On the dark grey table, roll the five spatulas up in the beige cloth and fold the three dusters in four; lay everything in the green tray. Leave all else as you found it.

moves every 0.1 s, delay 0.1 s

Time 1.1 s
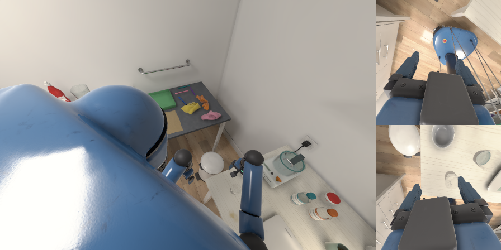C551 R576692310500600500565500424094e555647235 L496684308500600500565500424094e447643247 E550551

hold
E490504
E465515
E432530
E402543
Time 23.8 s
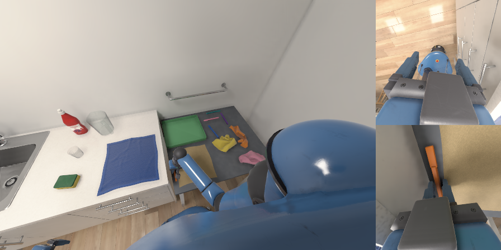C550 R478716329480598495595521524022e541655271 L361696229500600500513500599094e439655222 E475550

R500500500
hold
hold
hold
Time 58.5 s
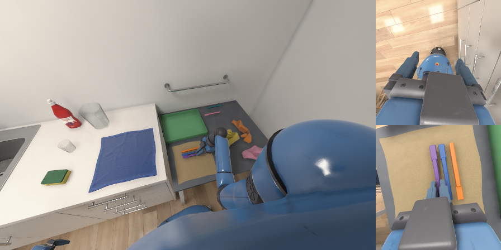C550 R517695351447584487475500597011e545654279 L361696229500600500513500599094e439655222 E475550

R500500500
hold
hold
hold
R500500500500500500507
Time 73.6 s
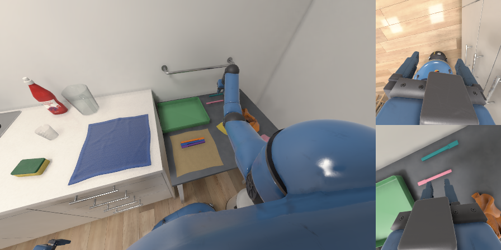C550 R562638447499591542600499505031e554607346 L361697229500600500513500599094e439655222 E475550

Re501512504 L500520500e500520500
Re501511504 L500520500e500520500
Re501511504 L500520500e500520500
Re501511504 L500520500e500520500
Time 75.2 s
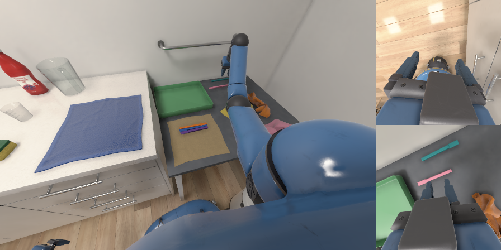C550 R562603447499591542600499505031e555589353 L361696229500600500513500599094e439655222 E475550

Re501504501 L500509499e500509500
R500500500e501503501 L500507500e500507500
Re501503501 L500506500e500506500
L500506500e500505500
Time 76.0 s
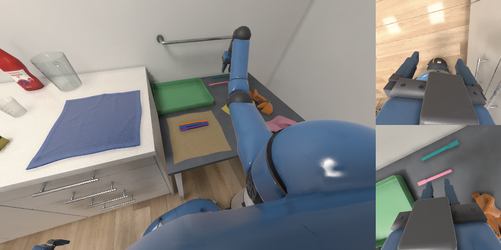C550 R562597447499591542600499505031e555585354 L361696229500600500513500599094e439655222 E475550

R500503507503500501500
R499506515506500501500
R499509523509500501500
R498511529513500501500
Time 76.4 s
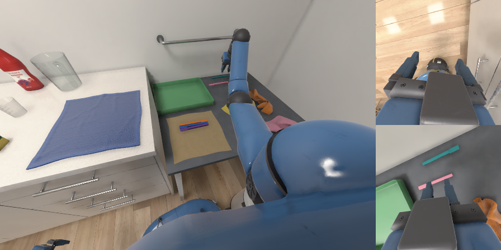C550 R562599452498588548600500505031e555586354 L361696229500600500513500599094e439655222 E475550

R498512532514500501500
R497512533514500501500
R497510532514500500500
R497512531513500500500
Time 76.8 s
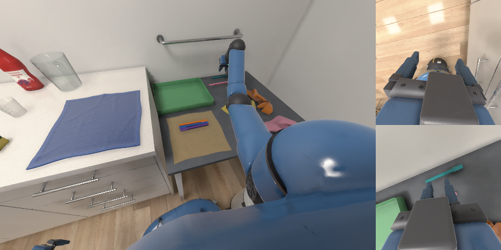C550 R561604466497577564600501505031e555587354 L361696229500600500513500599094e439655222 E475550

R498516527512500501500
R499520521511500501500
R499520515509500500500
R499515510507500500500
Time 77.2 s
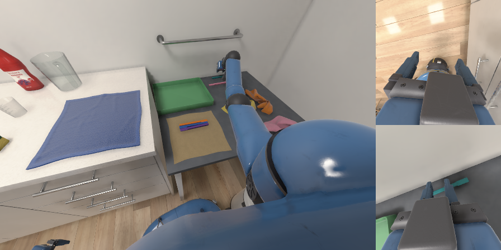C550 R560612476496565576600501505031e554588354 L361696229500600500513500599094e439655222 E475550

R499508505
hold
hold
hold
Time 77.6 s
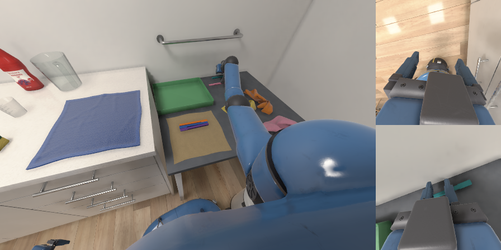C550 R560615479496561579600500505031e554589353 L361696229500600500513500599094e439655222 E475550

hold
R500502501
R500503502
R500504502500499500500
R500505502
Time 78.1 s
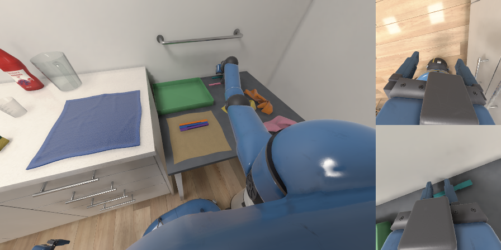C550 R560616479496561579600500505031e554588354 L361696229500600500513500599094e439655222 E475550

R500504502
R500504502
R500505501
R500505500
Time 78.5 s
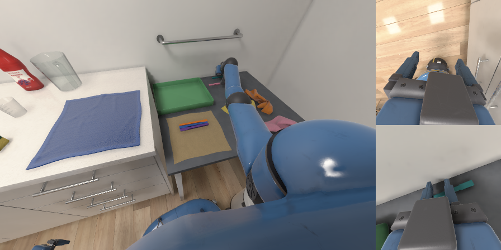C550 R560618480495561579600500506031e554586354 L361696229500600500513500599094e439655222 E475550

R500505500
R500505500
R500503500
hold
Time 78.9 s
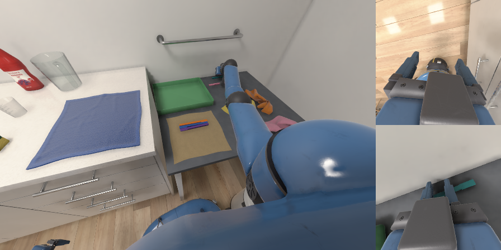C550 R560620480495561579600500506031e554586354 L361696229500600500513500599094e439655222 E475550

hold
R499503498499499500500
R498502495498498500500
R498502493497497500500
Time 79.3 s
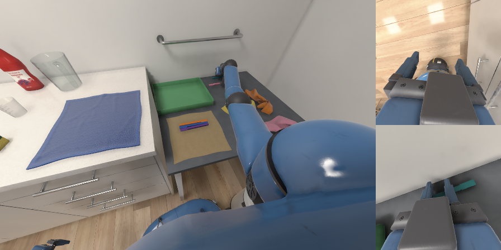C550 R560620480495562579600500507031e554586354 L361696229500600500513500599094e439655222 E475550

R497502491497495500500
R496501490496495500500
R495501489496497499500
R495499489497497499500
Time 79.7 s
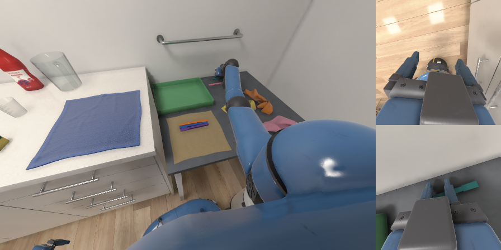C550 R558620476490566575599500513031e555590353 L361696229500600500513500599094e439655222 E475550

R494500488497497500500
R495500488496497500500
R494501488496497499500
R494500489497497499500
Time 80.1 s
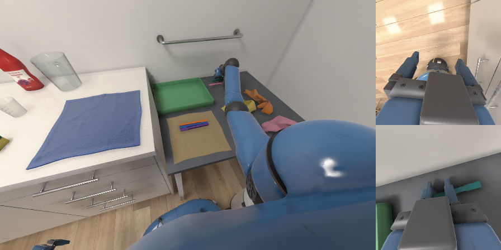C550 R556621470488570571598500517031e554596351 L361696229500600500513500599094e439655222 E475550

R494500489497497500500
R494500489496497500500
R494500488496497499500
R494500488496497499500
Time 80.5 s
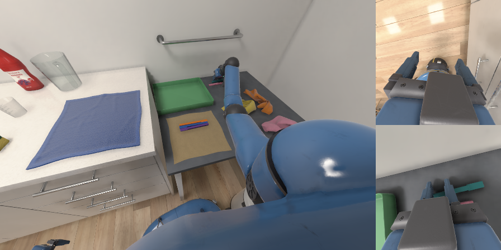C550 R553621465485573566598500522031e554599350 L361696229500600500513500599094e439655222 E475550

R495500489497498499500
R496499491498498500500
R497500494498498500500
R499500497
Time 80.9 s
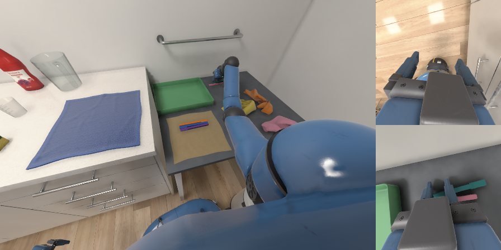C550 R551621461484576563597500525031e553602349 L361696229500600500513500599094e439655222 E475550

hold
hold
R503500501
R507500502499500500500
R511500503
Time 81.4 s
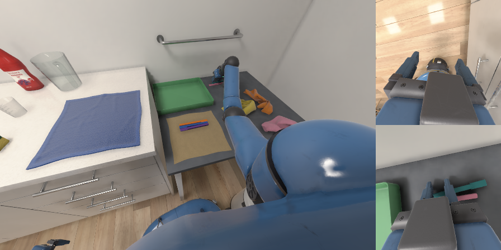C550 R551621461483577562597500526031e553602349 L361696229500600500513500599094e439655222 E475550

R513499504499500500500
R512500501498500499500
R510500496497500499500
R507500490495500499500
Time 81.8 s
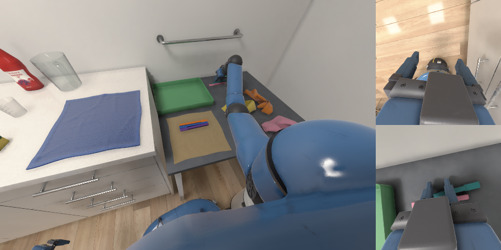C550 R556621462484578560597500526031e556598350 L361696229500600500513500599094e439655222 E475550

R504500486494501498500
R503501484494501498500
R502502483493500498500
R503502485492500498500
